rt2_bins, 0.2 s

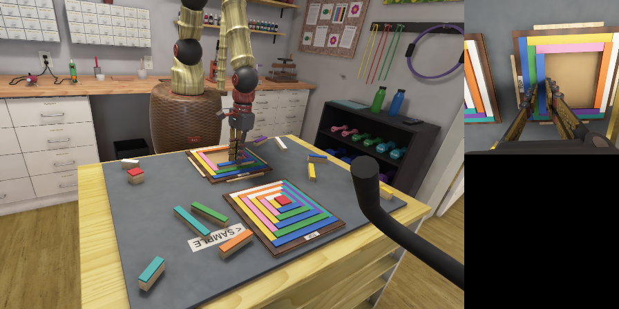R 522 90 923, 0 0 -100, -99 -17 0, 18. Base. Camera 1253 -233 1322, -83 34 -44, 34 94 9

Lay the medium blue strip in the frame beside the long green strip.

0 130 130 122 128 128 128 231 128 128 128
